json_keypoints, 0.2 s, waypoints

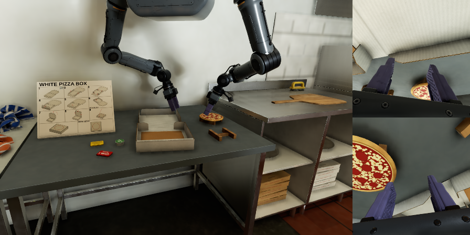R 331 -111 96, 0 38 -93, -100 0 0, 60. L 331 94 96, -1 -38 -93, 100 -1 -1, 60. Base. Camera -900 -335 461, 90 31 -31, 33 -94 2
{"right": {"points": [331.1, -156.3, 206.8, 370.7, -110.9, 95.6, 291.2, -111.0, 95.7]}, "left": {"points": [332.8, 139.5, 207.1, 371.4, 94.2, 95.4, 291.4, 94.6, 96.3]}, "base": [0.0, 0.0, 0.000]}

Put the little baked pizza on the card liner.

{"right": {"points": [330.9, -156.7, 206.7, 370.5, -111.5, 95.5, 291.0, -111.5, 95.5]}, "left": {"points": [333.0, 138.7, 207.2, 371.5, 93.4, 95.6, 291.5, 93.8, 96.4]}, "base": [45.8, 0.6, -0.110]}
